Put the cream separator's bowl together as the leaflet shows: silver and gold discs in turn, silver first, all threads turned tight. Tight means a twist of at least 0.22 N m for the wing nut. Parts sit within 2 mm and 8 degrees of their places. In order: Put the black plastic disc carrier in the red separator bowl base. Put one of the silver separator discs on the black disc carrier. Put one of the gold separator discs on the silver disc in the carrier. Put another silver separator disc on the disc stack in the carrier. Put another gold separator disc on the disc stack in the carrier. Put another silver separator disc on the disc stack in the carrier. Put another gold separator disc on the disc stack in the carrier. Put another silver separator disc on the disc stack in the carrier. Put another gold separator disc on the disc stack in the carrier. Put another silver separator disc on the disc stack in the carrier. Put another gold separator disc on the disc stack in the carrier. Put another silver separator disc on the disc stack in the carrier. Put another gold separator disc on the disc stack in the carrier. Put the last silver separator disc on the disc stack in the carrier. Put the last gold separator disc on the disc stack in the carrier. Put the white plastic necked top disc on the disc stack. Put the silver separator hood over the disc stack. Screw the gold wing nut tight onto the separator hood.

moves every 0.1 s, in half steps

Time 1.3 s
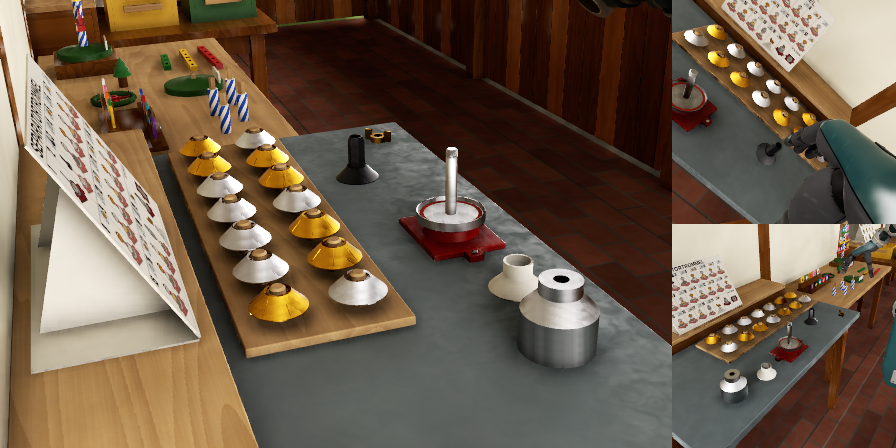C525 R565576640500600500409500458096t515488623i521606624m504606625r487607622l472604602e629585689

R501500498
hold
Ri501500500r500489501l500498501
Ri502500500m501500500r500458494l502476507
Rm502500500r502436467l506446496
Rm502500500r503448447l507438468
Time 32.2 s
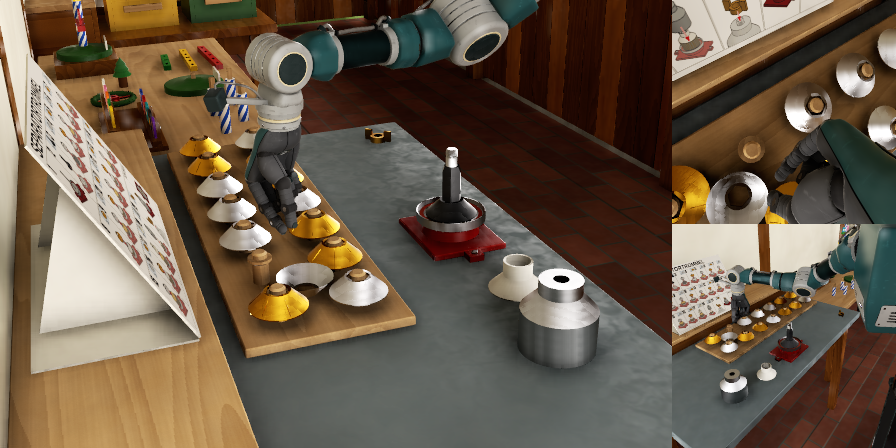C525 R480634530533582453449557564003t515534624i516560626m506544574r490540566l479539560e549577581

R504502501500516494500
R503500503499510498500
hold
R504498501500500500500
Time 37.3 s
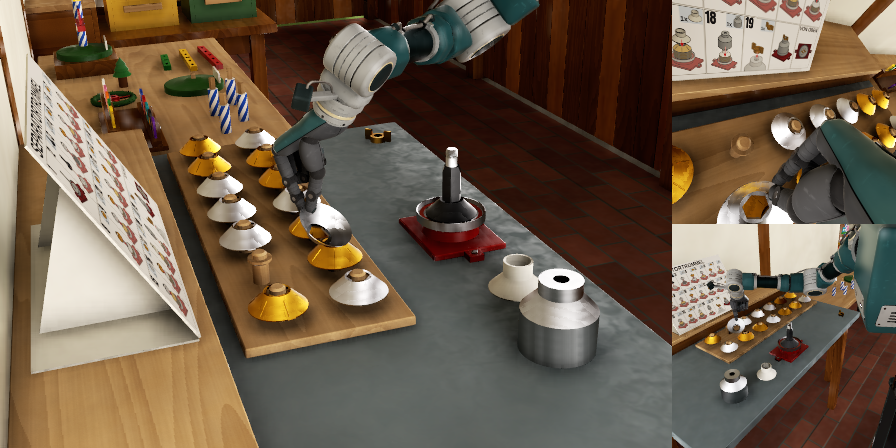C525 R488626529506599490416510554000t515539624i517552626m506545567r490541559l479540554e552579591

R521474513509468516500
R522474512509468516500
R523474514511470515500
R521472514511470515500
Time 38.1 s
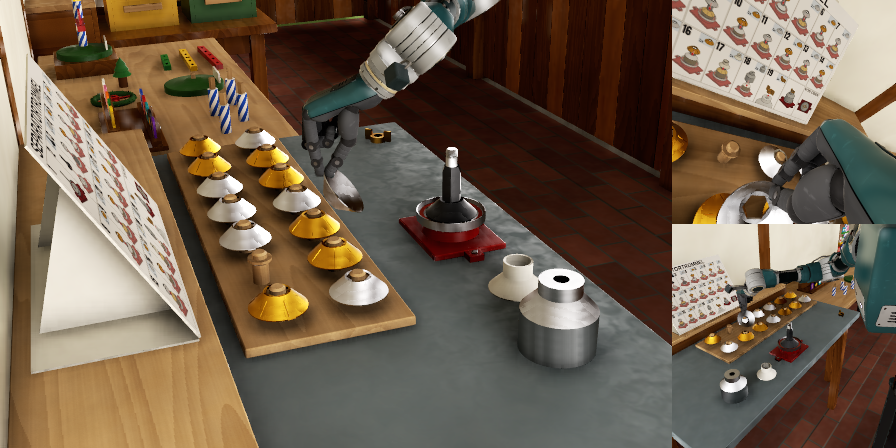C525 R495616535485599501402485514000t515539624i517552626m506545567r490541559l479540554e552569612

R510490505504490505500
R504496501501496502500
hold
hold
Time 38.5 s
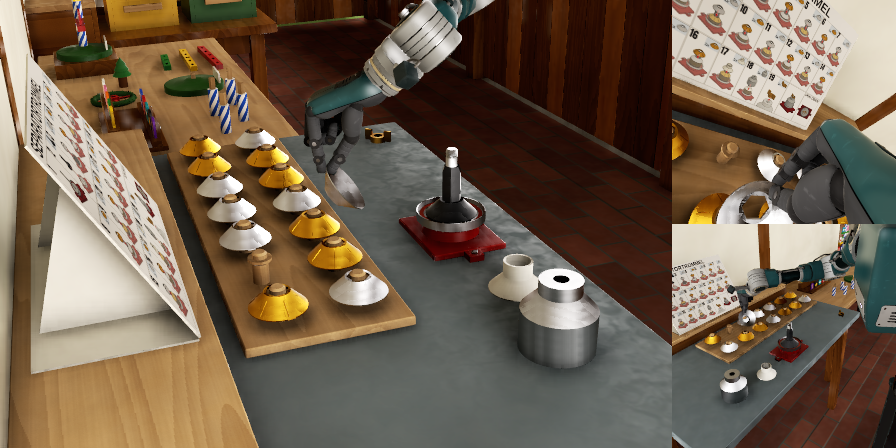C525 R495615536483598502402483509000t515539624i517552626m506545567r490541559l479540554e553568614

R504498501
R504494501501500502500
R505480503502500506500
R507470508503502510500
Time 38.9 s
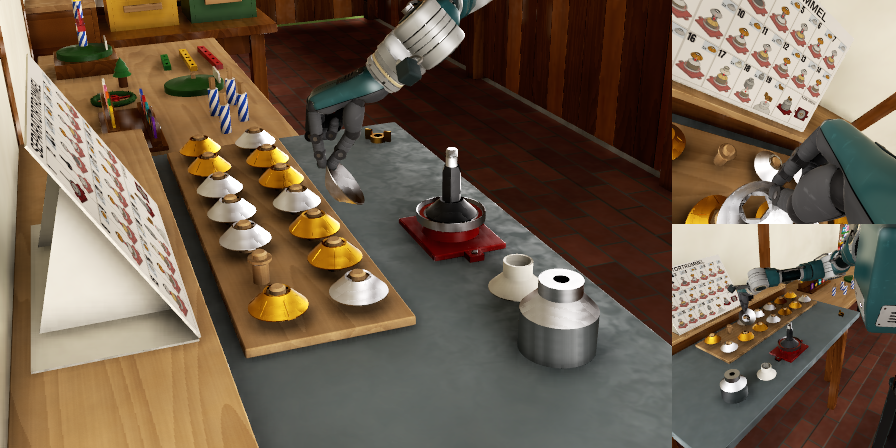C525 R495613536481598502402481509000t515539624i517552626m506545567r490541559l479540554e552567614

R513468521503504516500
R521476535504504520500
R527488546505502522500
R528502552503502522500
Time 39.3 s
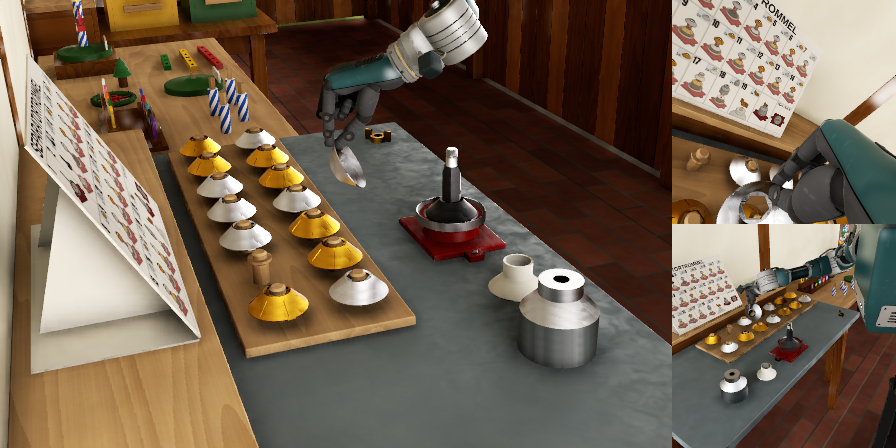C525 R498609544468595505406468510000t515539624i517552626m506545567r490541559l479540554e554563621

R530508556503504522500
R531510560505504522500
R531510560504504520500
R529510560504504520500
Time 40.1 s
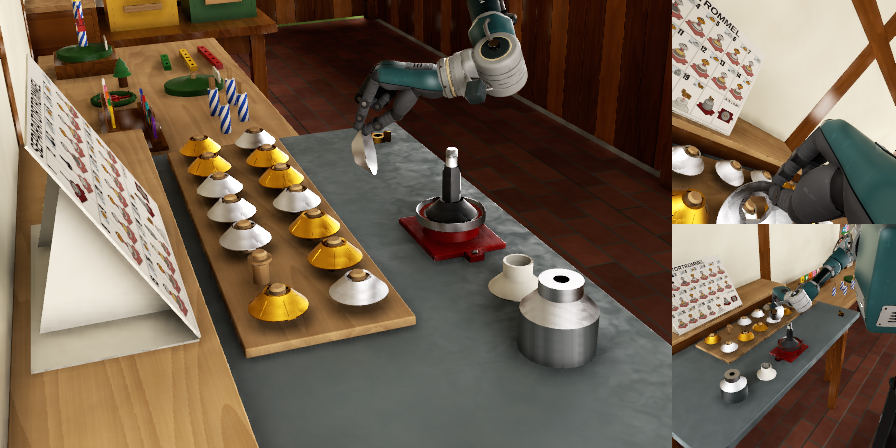C525 R509613570441580512421439513000t515539624i517552626m506545567r490541559l479540554e558549634

R529510560504504520500
R529510562505504522500
R531510562505504522500
R529510560504504520500e506498506
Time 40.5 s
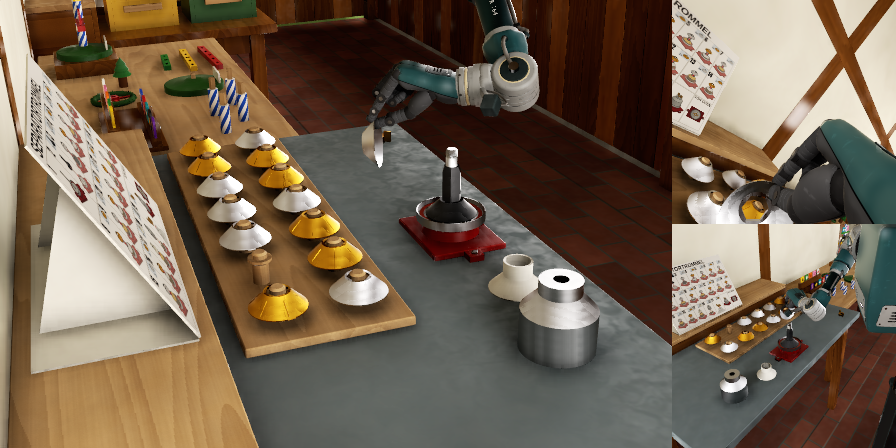C525 R515615586428568516433427513000t515539624i517552626m506545567r490541559l479540554e560546636

R528512558504504520500e506504505
R528514556505504522500
R525518549505504522500
R521522540503504518500
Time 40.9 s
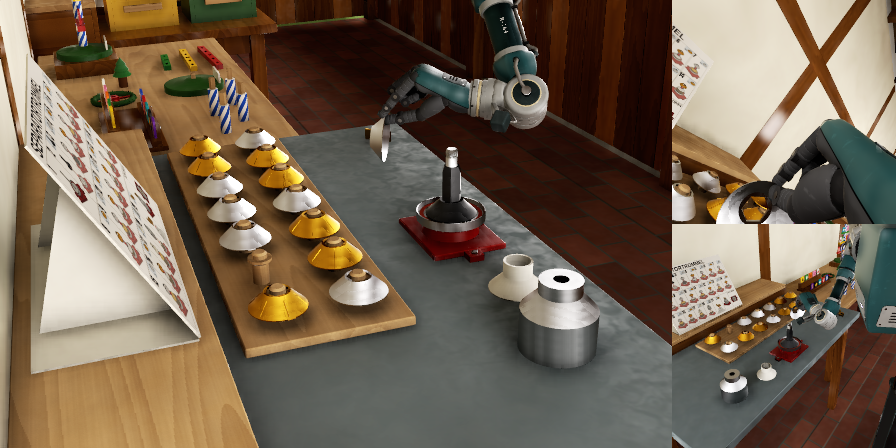C525 R520618597419556520446417513000t515539624i517552626m506545567r490541559l479540554e562549638

R515528529501502510500
R511534522501502504500
R508534512e528530510
R506532505e533530513
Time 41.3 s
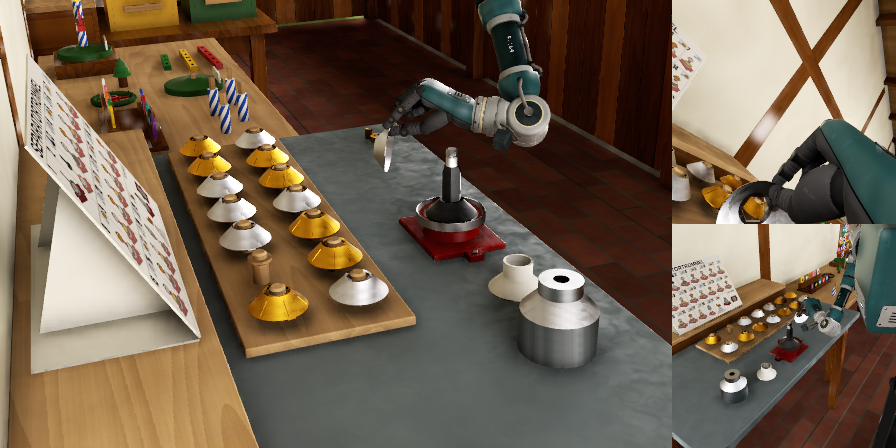C525 R522625602418553521449415513000t515539624i517552626m506545567r490541559l479540554e567556639

R505530503e530528510
R502528499e525526505
R501526498e521526502
R501526498e521524502
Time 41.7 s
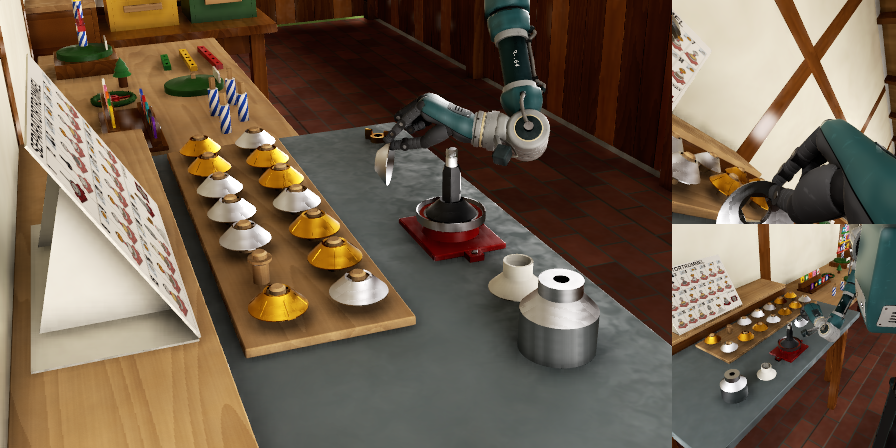C525 R522631602418553521449415513000t515539624i517552626m506545567r490541559l479540554e573563640

R502526499e521524500
R502526499e519522500
R502522499e514520498
R502518499
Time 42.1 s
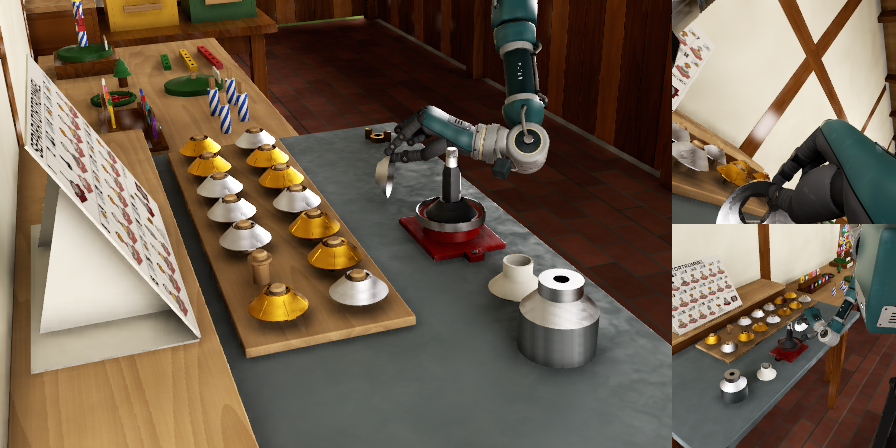C525 R522636602418553521449415513000t515539624i517552626m506545567r490541559l479540554e577568640

R501510498
R501502498
hold
hold
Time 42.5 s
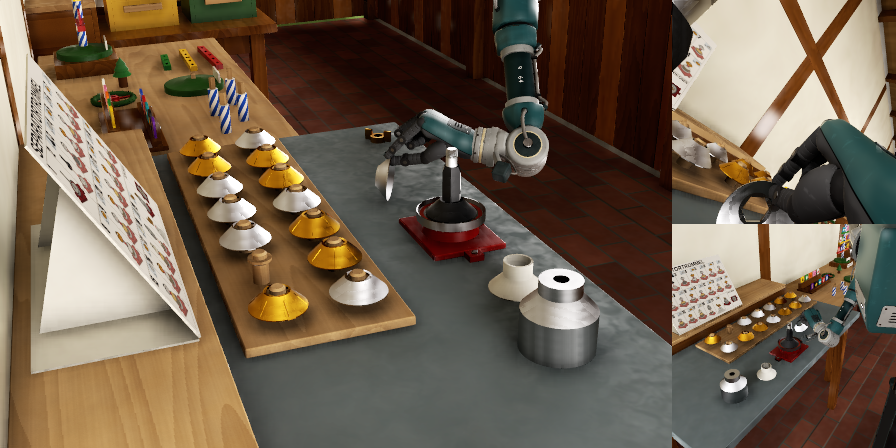C525 R522637602418553521449415513000t515539624i517552626m506545567r490541559l479540554e578569640

hold
hold
R500500500
R498500499
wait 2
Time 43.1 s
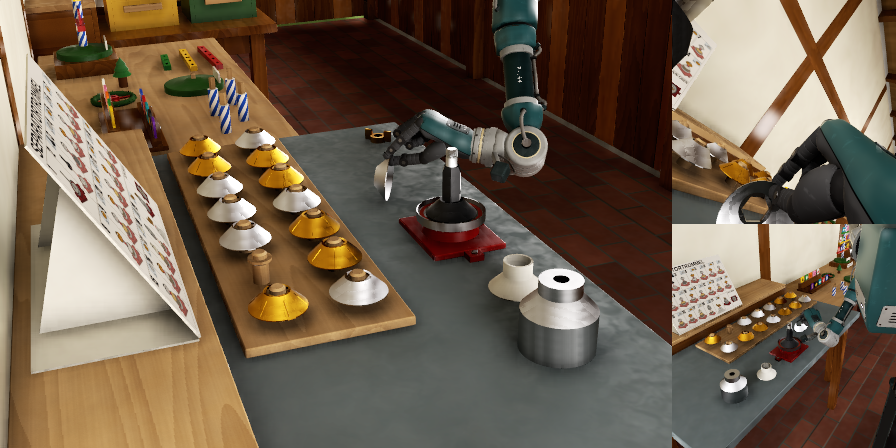C525 R521638602418553521449415513000t515539624i517552626m506545567r490541559l479540554e578569640

hold
R508500498t502505499i501495498r499501500
R513502496i500496499e514506504
R515502495t501504499m500499501r500500501l500500501e521508506
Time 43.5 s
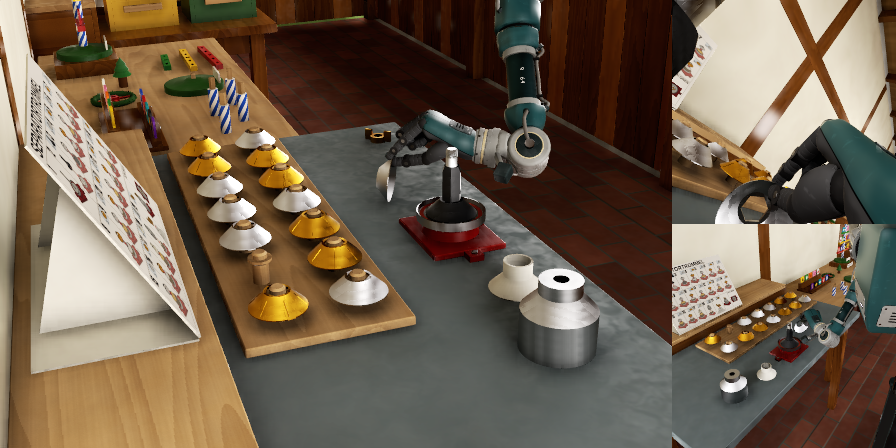C525 R523638602418553521449415513000t516539624i516552626m506545567r490542559l479540554e579570640

R517502495e521508506
R517504495i501496499r500500501e521508506
R517504495t501503499m500500501r500500501l500500501e520510504
R515504495i500497499m500500502r500500501e520510502
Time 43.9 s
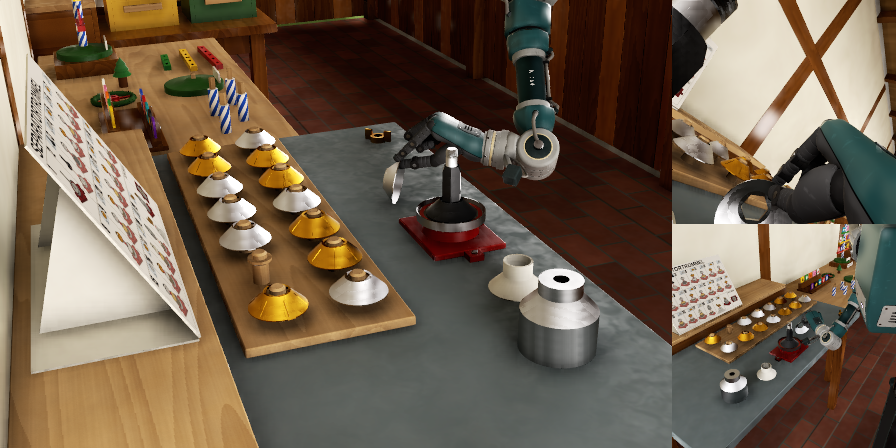C525 R526638601418553521449415513000t516539624i517552626m506544568r490541560l478540555e584572641

R517506495r500500501e520510502
R515506495t500503499r500500501l501499501e520510504
R513506496e520510502
Re511506501
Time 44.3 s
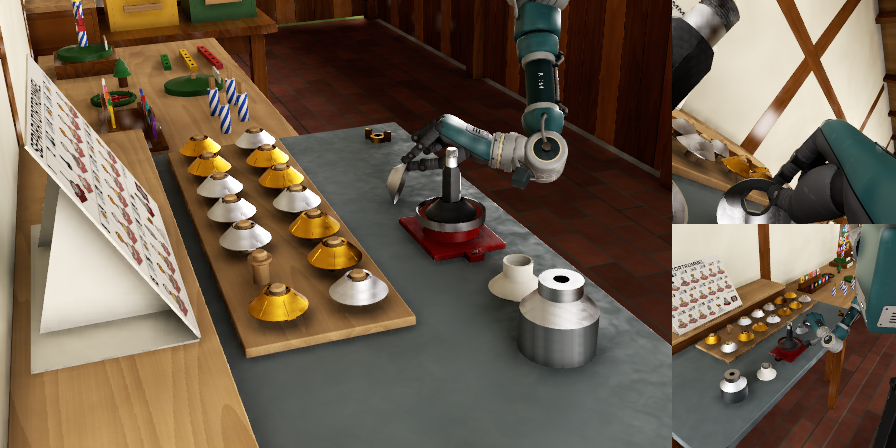C525 R529639600418553521449415513000t516539624i516552626m506544569r490541562l479540556e588574642

R501504498
hold
hold
R501500498500500500500
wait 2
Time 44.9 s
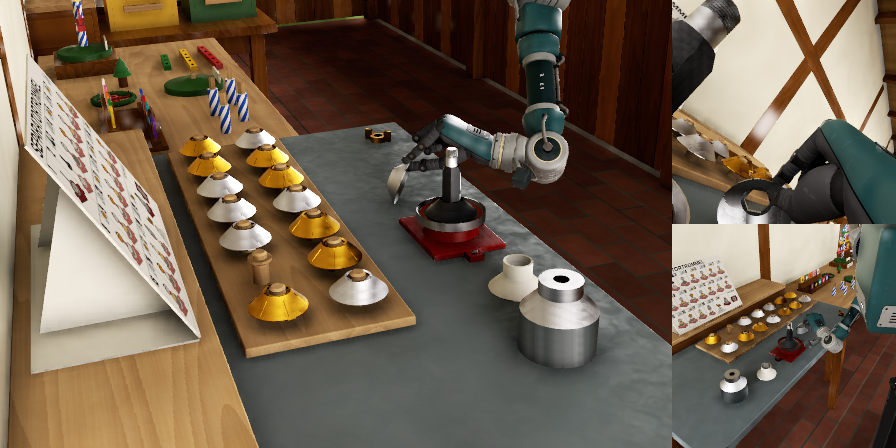C525 R529639600417552521449415513000t515539624i517552626m506544569r490541562l479539556e588575642

hold
R501500498
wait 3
Ri500498499
R500500500t500501500i500499500
R500502500t500499500i500501500
R500504500
Rt500498500i500502501
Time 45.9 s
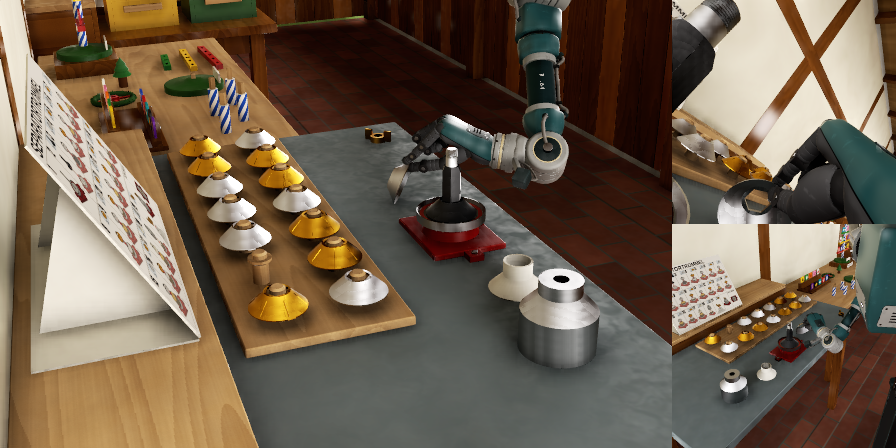C525 R529639600418552521449415513000t515537625i517552626m506544569r490541562l479539556e588575642

Rt500498500i499504501
Rt500497500i499506501
Rt500493500i498511500m500500502r500500502l500500502
Rt500495500i499509499m500500503
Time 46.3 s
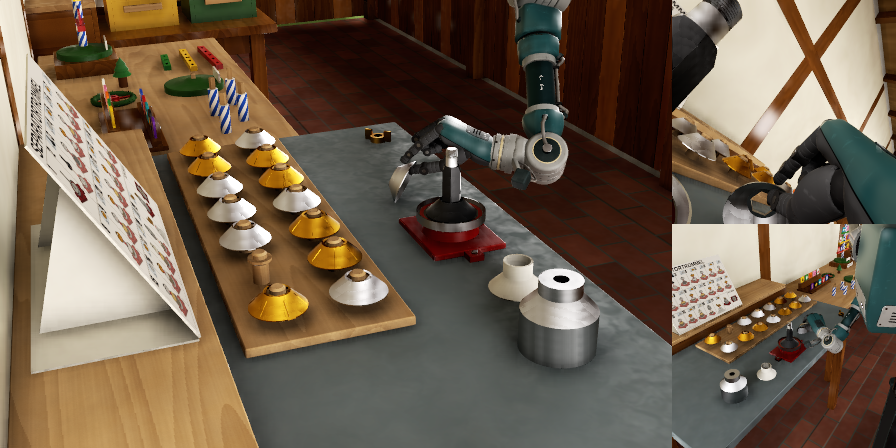C525 R529640600418553521449415513000t515535625i516555626m506544569r490541562l479539556e589575642

Rt500498500i499506499r500499503
Rm500500502r500500502l500500502
Rm500500502r500500502
Rr500500501
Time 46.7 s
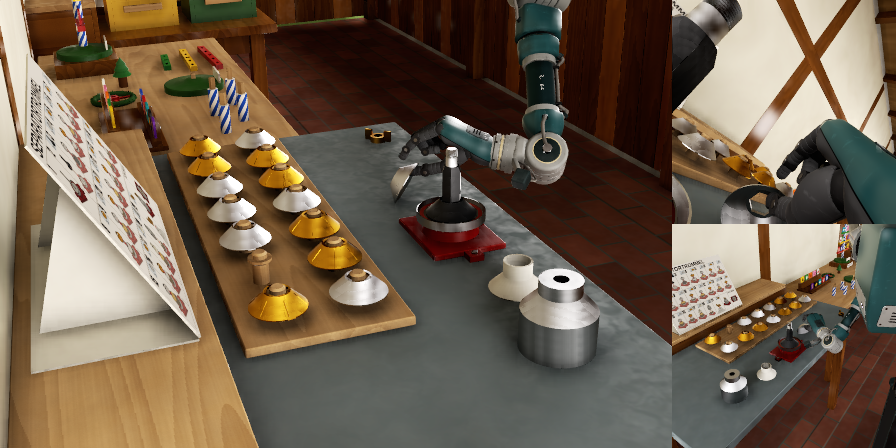C525 R529640600418553521449415513007t515531625i515562625m506544573r490541565l478539559e589575641

R503496497
R510492497e508496506
R513490496499498498500e516496510
R517490495e517498509
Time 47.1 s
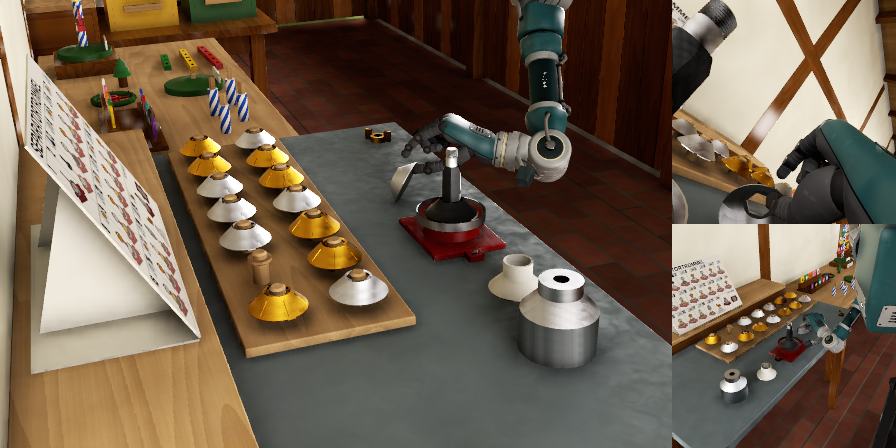C525 R531638600418553521449415513007t515531625i515563625m506544574r490541566l478539559e590574643

R515490495e517500507
R515490493e518502505
R515490495e519500507
R513486496499500498500e516494510
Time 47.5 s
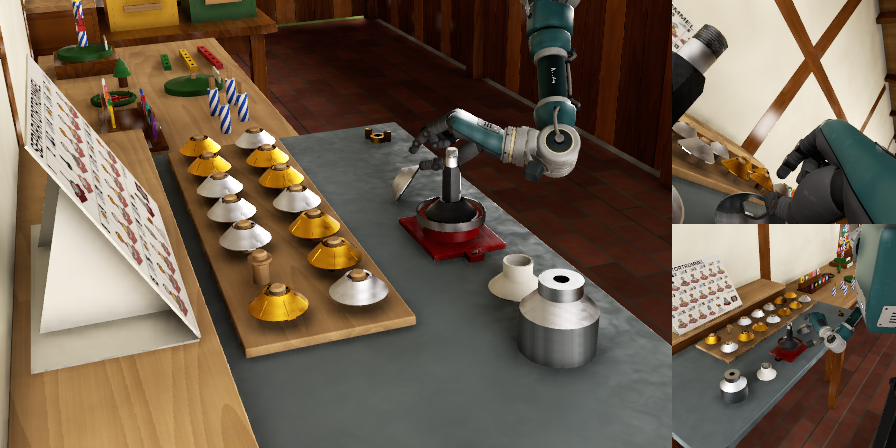C525 R533637599418553520448415513007t515531625i515563625m506544574r490541566l478539559e594574644

R510484497499500490500e504480513
R505486496496500480500e489466518
R499486498493500471500
R498484499492502467500
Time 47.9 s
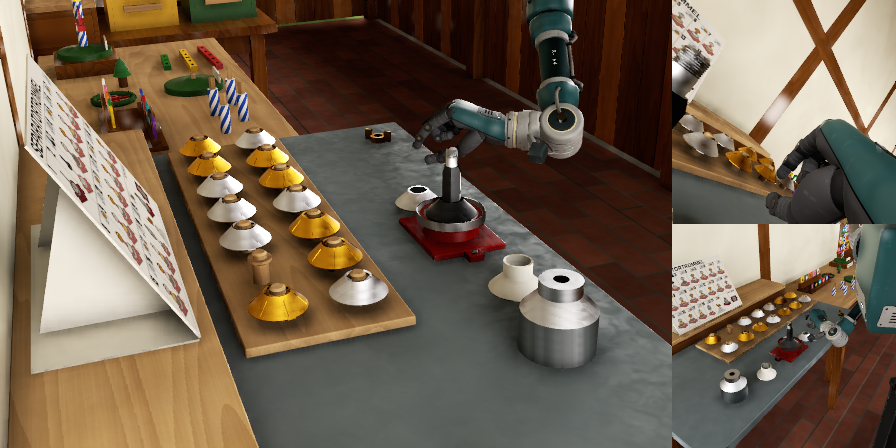C525 R535634599424562519440422515007t515531625i515563625m506544574r490541566l478539559e593567648

R498480499491502465500
R498480499491500465500
R497482497491500465500
R499484496491500465500e479434513
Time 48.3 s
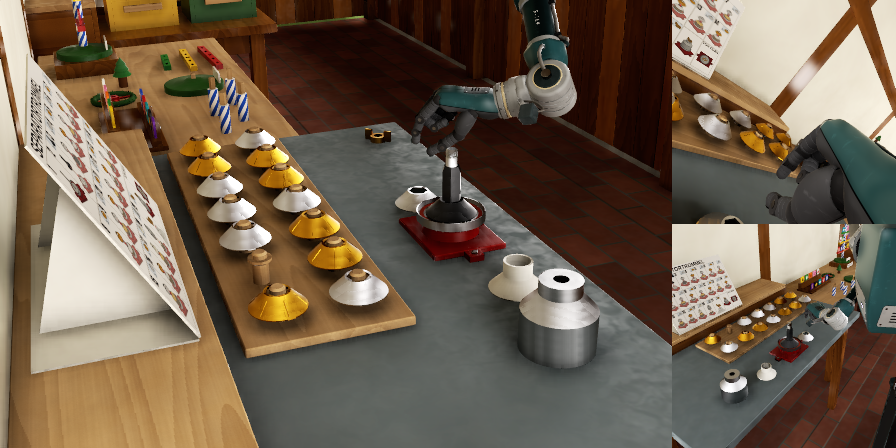C525 R535630599446583514420444520007t515531625i515563625m506544574r490541566l478539559e584552651

R500490494493502469500e561486529
R502492493495502476500e648550532
R501488502496500487500e672574514
R500488506496498489500e607542501
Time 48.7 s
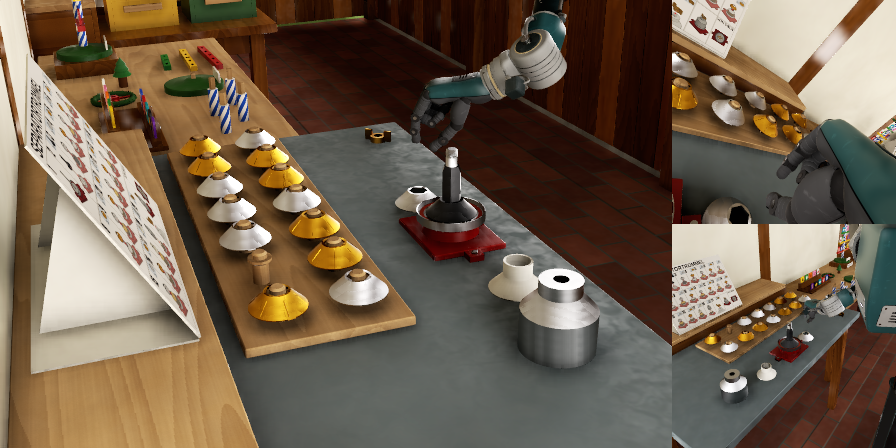C525 R535628598462592510411461523007t515531625i515563625m506544574r490541566l478539559e607558656

R497492503496500489500e538508501
R494492500497500482500e504490505
R493490498494500475500e498486507
R497488497493500477500e497488503
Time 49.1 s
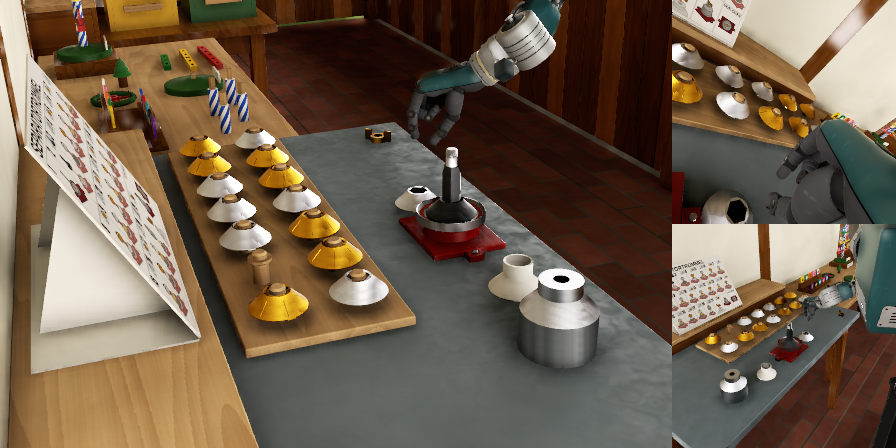C525 R535626599475597507406474523007t515531625i515563625m506544574r490541566l478539559e611557657

R501490498495500485500e499492502
R501494498497500490500
hold
hold
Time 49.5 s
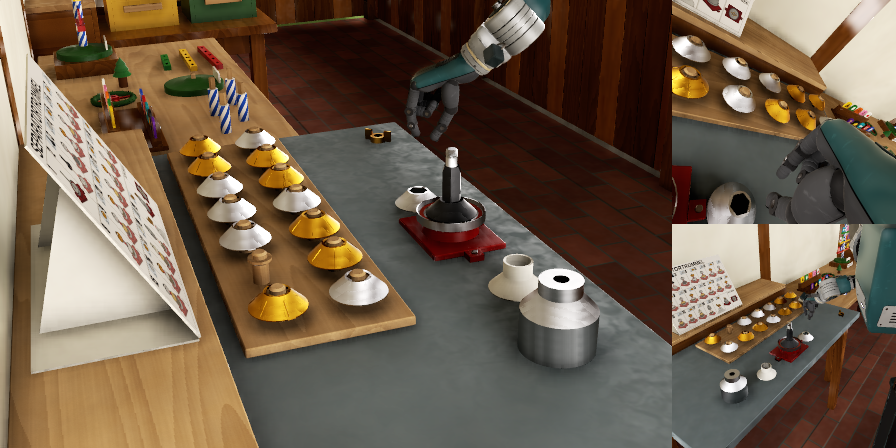C525 R535625599483599504404483524007t515531625i515563625m506544574r490541566l478539559e610556657

hold
R502504499501500496500e506508498
R502510499500496492500e505508496
R502520499499492482500e499504498
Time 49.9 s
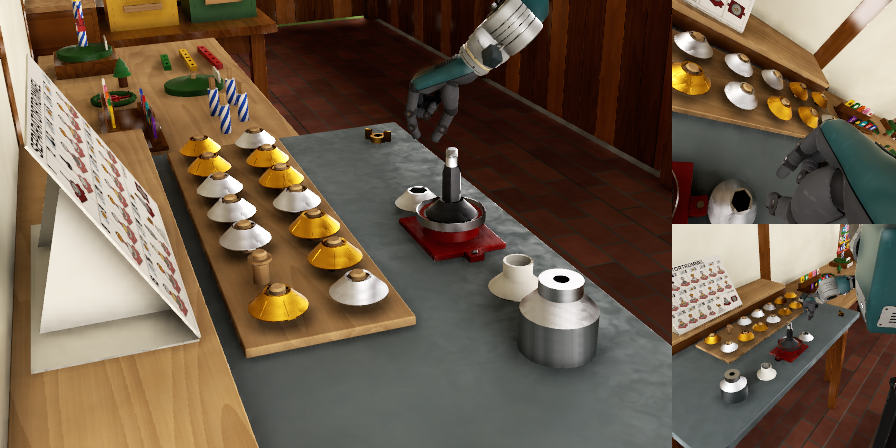C525 R535626599486599504404486522007t515531625i515563625m506544574r490541566l478539559e611557657

R502528501496490474500e489500497
R502530499495490470500e481498500
R500530500496488468500e472498498
R499532498496488468500e469504495
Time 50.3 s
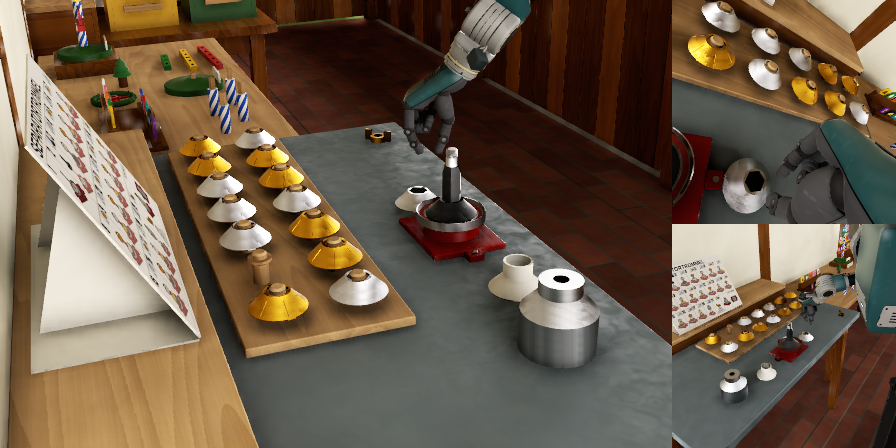C525 R536633599508600501401508514007t515531625i515563625m506544574r490541566l478539559e608557656

R498534499496488472500e470508492
R499526498495492478500e482508495
R499514498498496486500e488508495
Re495506497
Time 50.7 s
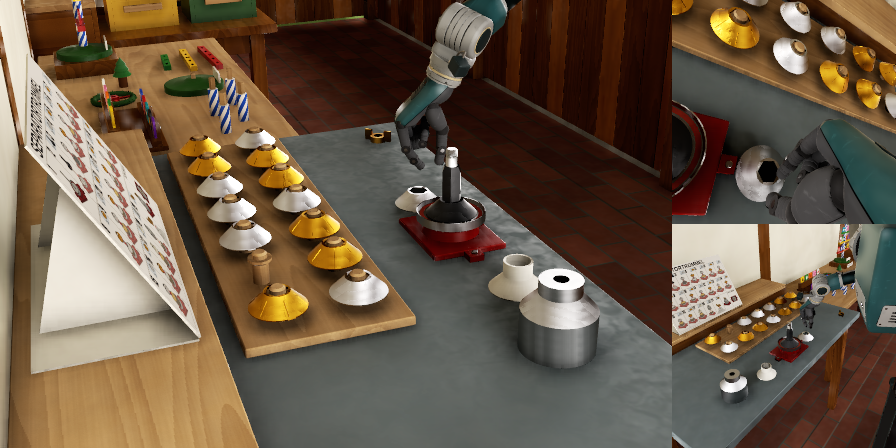C525 R536638599525597499403525508007t515531625i515563625m506544574r490541566l478539559e603559655

hold
R501500498500500500500
R502500499
R502502499
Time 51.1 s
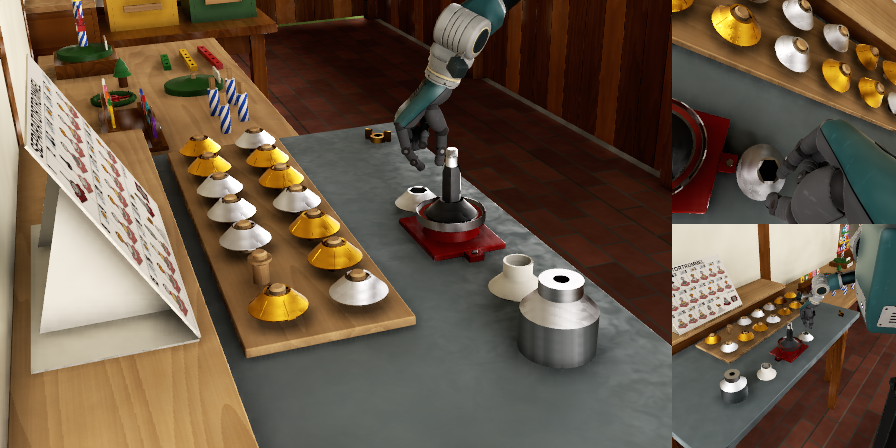C525 R536639599525597499404525508007t515531625i515563625m506544574r490541566l478539559e603560655

R502512499500502500500e505512494
R499524498498504501500e509528489
R499532498498504501500e514540483
R499536498499504498500e512536486
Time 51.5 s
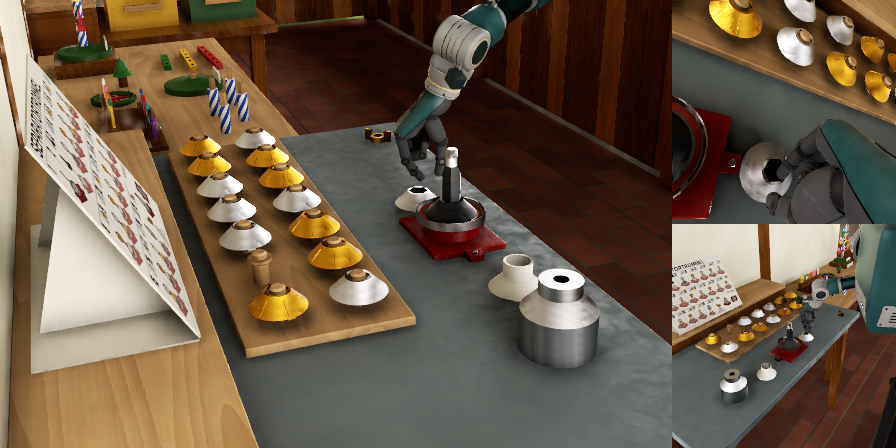C525 R536644599526597497404526510007t515531625i515563625m506544574r490541566l478539559e605565653

R501532498
R504530499
R506524498
R508518498
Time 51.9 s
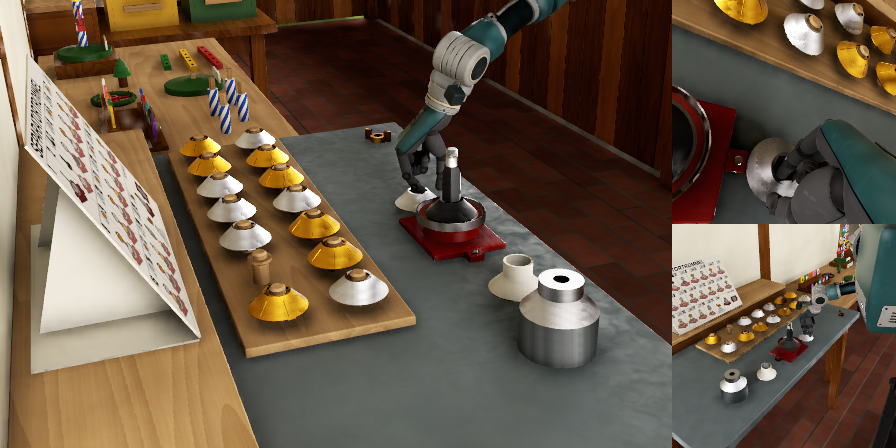C525 R537650599526596497404526510007t515531625i515563625m506544574r490541566l478539559e606569651

R510514497
R508512498
R506508498
hold
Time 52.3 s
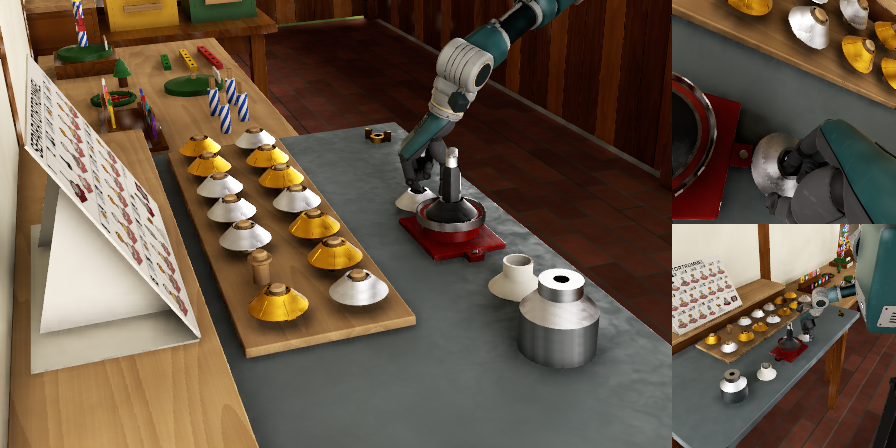C525 R538653599526596497404526510007t515531625i515563625m506544574r490541566l478539559e607570650

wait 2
Rt500506500i501495500
hold
Ri501495500
Rt500505500i500495500
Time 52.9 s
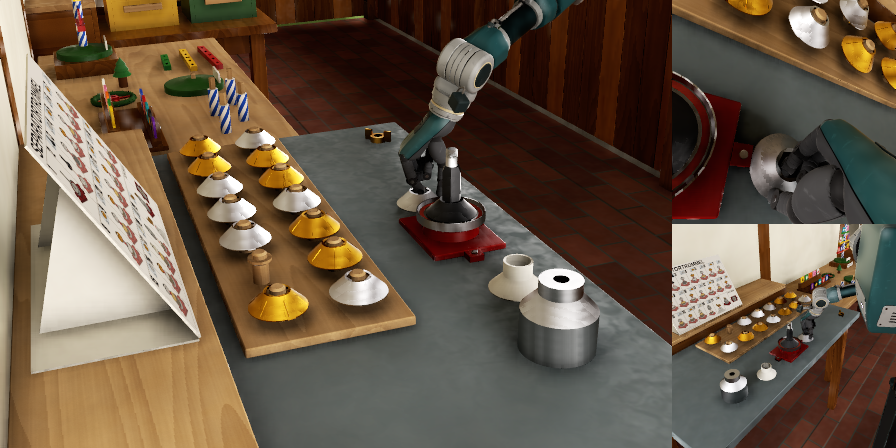C525 R538653599526596497404526510000t515537625i516558626m506544574r490541566l478539559e608570650

Rt500505500i500495500
Rt500502500
Rt500505498i501495498m500500499
Rm500500497r500500498l501500498
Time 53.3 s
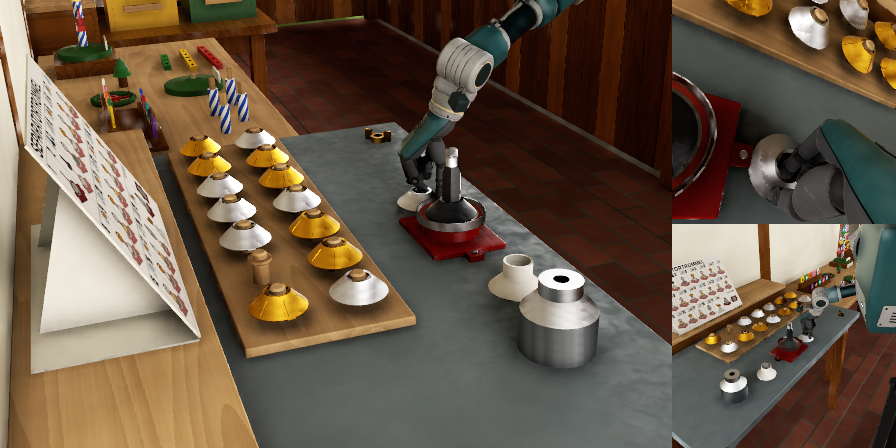C525 R538653599526596497404526510000t515538625i516556626m506544574r490541566l478539559e607570650

Ri501497498r500500497
Rm500500497l500500497
R499496498m500500497r500500497
R499490498
